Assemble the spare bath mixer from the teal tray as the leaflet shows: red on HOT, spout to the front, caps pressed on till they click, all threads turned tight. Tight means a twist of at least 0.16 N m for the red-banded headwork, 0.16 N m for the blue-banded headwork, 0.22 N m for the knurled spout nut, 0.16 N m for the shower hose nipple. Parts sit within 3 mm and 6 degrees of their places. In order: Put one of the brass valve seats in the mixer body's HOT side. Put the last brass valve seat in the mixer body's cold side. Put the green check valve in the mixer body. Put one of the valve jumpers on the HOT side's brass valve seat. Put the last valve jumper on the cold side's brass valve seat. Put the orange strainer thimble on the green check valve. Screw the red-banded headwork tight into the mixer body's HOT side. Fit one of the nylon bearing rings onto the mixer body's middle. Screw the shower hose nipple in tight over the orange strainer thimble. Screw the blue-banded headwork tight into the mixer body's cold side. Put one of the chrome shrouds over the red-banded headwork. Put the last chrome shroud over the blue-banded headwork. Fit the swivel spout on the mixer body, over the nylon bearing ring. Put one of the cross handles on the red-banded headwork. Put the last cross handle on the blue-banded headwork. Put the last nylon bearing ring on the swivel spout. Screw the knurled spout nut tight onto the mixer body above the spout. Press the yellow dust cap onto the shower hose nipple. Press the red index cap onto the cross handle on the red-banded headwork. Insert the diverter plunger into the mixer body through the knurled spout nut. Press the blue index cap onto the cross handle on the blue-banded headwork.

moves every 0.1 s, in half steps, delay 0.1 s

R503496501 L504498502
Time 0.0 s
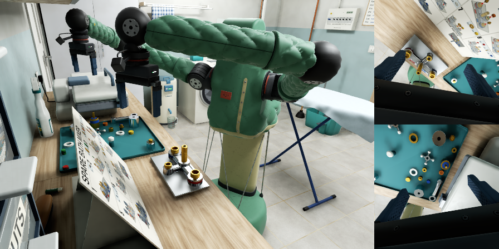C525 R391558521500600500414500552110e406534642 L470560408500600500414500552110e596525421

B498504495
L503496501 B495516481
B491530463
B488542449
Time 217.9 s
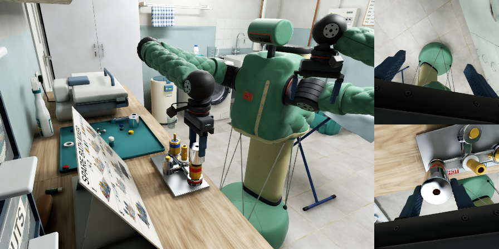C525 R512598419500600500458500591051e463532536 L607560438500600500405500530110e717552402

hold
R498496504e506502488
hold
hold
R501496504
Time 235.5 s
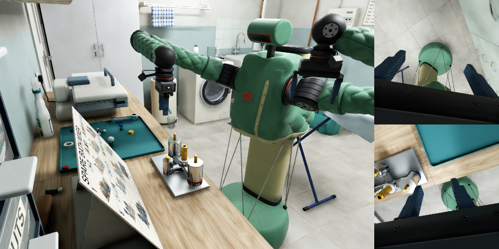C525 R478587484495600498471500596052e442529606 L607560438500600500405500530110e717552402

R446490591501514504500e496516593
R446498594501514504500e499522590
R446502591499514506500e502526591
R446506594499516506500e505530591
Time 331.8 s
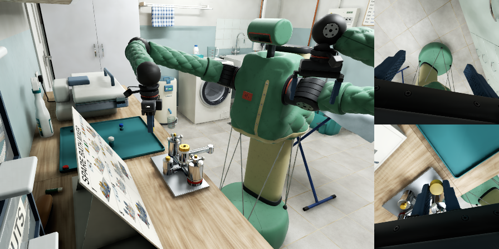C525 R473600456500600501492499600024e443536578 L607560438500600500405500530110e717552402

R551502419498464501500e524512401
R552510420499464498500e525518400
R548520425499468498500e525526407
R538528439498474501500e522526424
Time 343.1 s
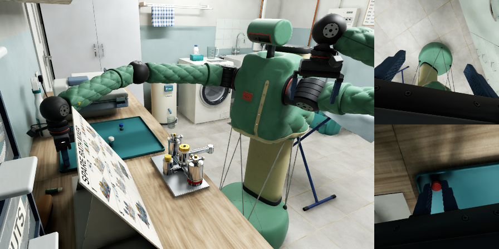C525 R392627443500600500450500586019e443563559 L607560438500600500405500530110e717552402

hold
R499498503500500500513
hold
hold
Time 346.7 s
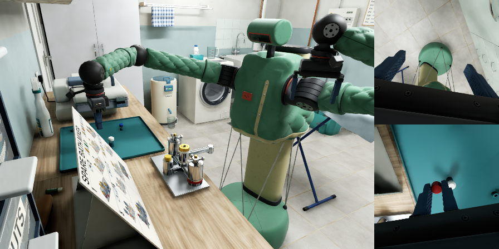C525 R422600469499600500450500587019e438545596 L607560438500600500405500530110e717553402

R602472468501504497500e509482460
R600478458e512480443
R593478452500502500500e513484438
R590482447500504500500e515488431
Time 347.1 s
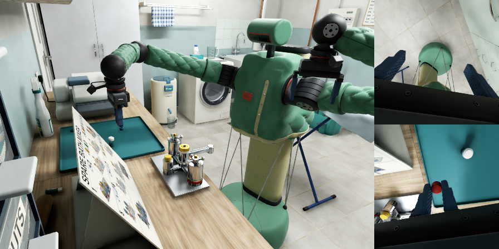C525 R444594462500600500452500588019e440540587 L607560437500600500405500530110e717552402

R588484444e518488424
R589486438499502498500e521490418
R588486437499502498500e524492415
R584490439498504501500e527494416
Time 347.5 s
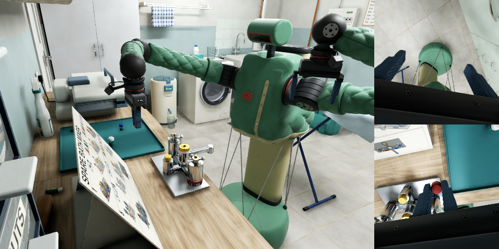C525 R463591449500600500454500589019e445536572 L606560438500600500405500530110e717552402

R583492440e528498415
R584494439499502498500e533496414
R589498438499502498500
R588500441
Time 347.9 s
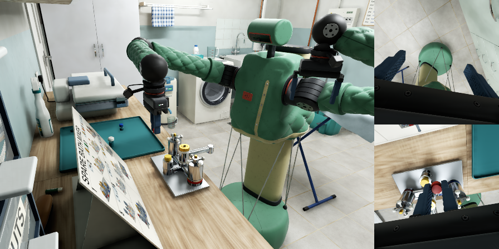C525 R482591435500600500456500590019e452534556 L607560438500600500405500530110e717552402

R591502444500502500500
R591508452e542502420
R586514460
R573522471
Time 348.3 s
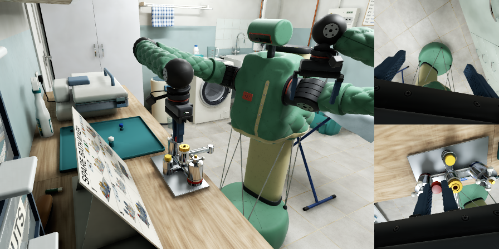C525 R502592423500600501457499590019e460533540 L607560437500600500405500530110e717552402

R553530485497502499500
R528526495
R513518501
R504508502
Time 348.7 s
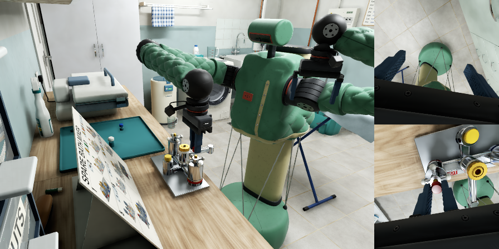C525 R512599419500600500458500591019e462535536 L606560438500600500405500530110e716552402

hold
hold
hold
R499502503
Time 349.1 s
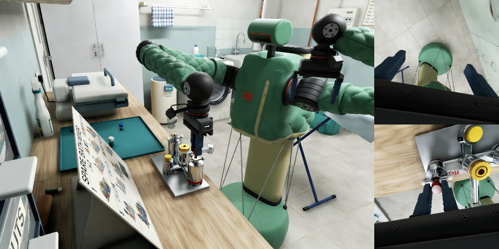C525 R512600419500600500458500591019e462536536 L607560438500600500405500530110e717552402

R499506503
R499508503
R499504503
R499504503
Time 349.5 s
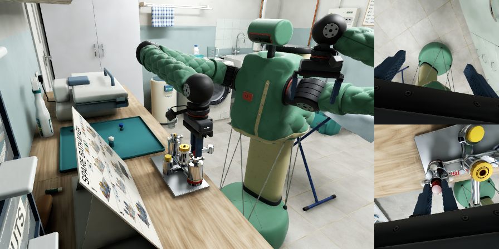C525 R512601419500600500458500591019e462537535 L606560438500600500405500530110e716552402

R501504504
hold
hold
hold
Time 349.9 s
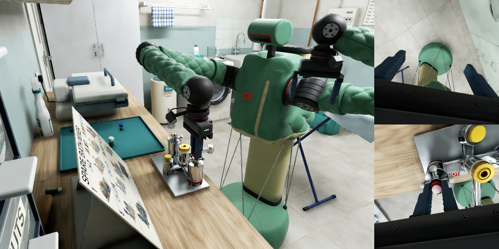C525 R512602419500600500458500591019e462537535 L607560438500600500405500530110e716552402

R499502503
R499508503
R499512503
R499510503
R501510504
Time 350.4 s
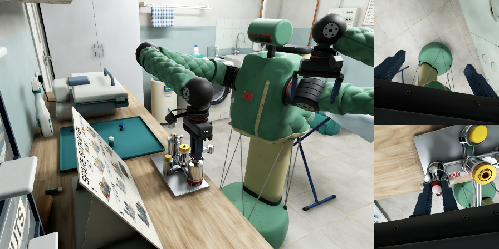C525 R512604419500600500458500591019e461538535 L607560438500600500405500530110e716552402

hold
R501506504
R501502504
R501496504
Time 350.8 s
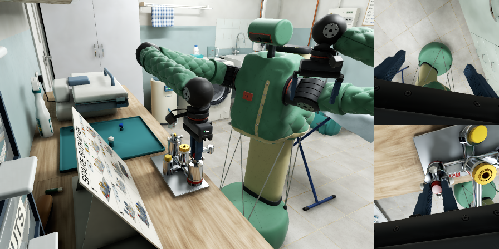C525 R512604419500600500458500591019e461538535 L607560437500600500405500530110e716552402

R501492504
hold
hold
R501492504500500500510
hold
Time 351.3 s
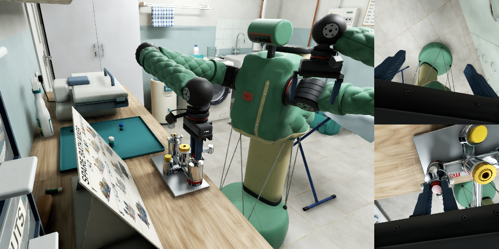C525 R512604419500600500458500591019e461538535 L606560437500600500405500530110e716552402

hold
hold
hold
hold
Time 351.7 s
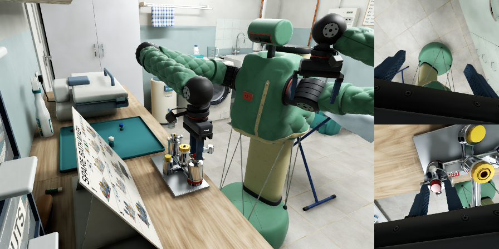C525 R512603419500600500458500591029e461538535 L607560438500600500405500530110e716552402

hold
R499484503
R498470504e509490492
R487458514
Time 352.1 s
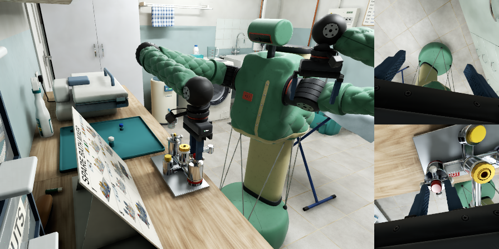C525 R512601419500600500458500591029e462536536 L606560437500600500405500530110e716552402

R471452525
R446454542
R428462555500500500509
R416472561e467500562
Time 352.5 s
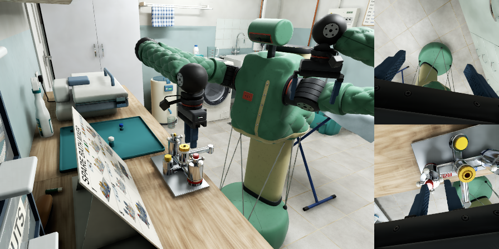C525 R503592425500600500458500591029e457533546 L607560438500600500405500530110e716552402

R414480562e469502560
R415488564e468508563
R414492565
R414498565
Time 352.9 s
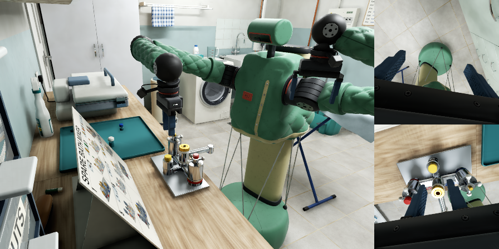C525 R484589438500600500458500591038e449533563 L607560438500600500405500530110e717552402

R414502565
R415504564e477520558
R415506564e481514557
R415510564e481520557
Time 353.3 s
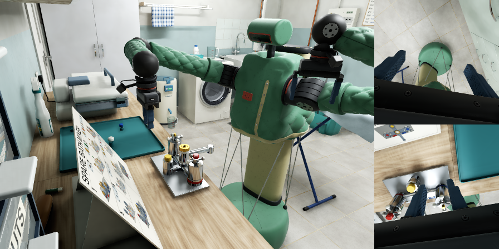C525 R465590452500600500458500591038e443536579 L606560438500600500405500530110e717552402

R414516565e482526554
R415520564e483528553
R415524564e485528552
R418530561e487530548
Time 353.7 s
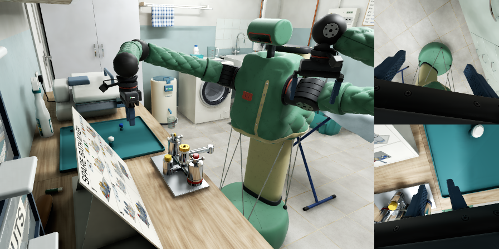C525 R446594465500600500458500591038e439541594 L606560438500600500405500530110e717552402

R418536561e488534542
R427544556e490534538
R435550550e492532530
R453554537
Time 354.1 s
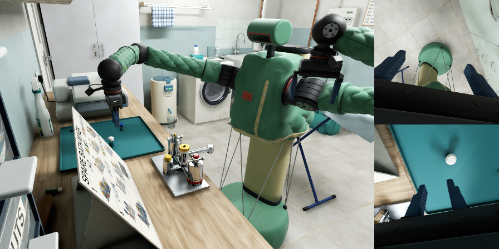C525 R429604477500600500458500591038e437547605 L606560438500600500405500530110e717553402

R470550523
R485536513
R495522506
R499510503
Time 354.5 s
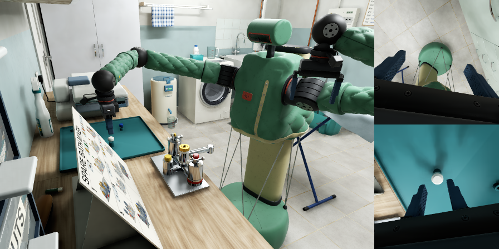C525 R423614481500600500458500591038e436552608 L606560438500600500405500530110e717553402

hold
hold
hold
R501508504
R501520504
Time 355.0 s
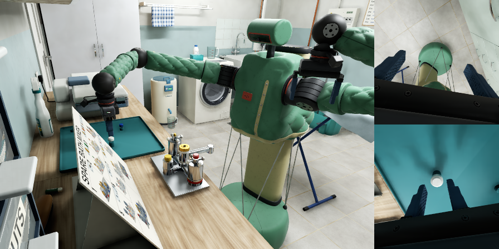C525 R423615481500600500458500591038e436552608 L607560438500600500405500530110e717553402

R499530503
R501530502
R501524502
R499514503
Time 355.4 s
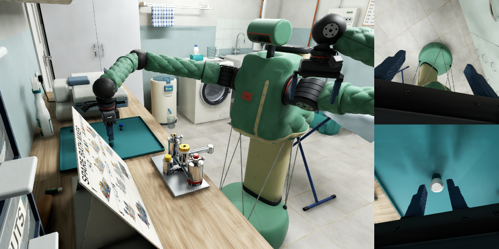C525 R423621481500600500458500591038e435556607 L606560438500600500405500530110e717553402

hold
hold
R502498503500500500462
hold
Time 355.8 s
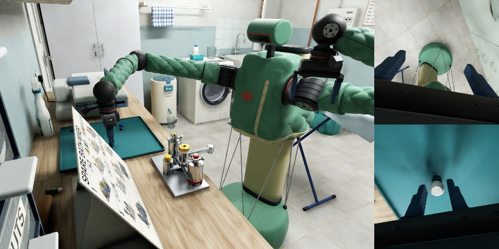C525 R423623482500600500458500591038e435556607 L607560438500600500405500530110e717553402

hold
hold
hold
hold
R499486503
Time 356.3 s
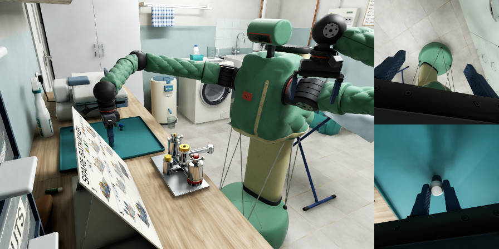C525 R423623482500600500458500591024e435556607 L607560438500600500405500530110e717553402

R501470502e502486489
R504446499
R512428496
R531422486
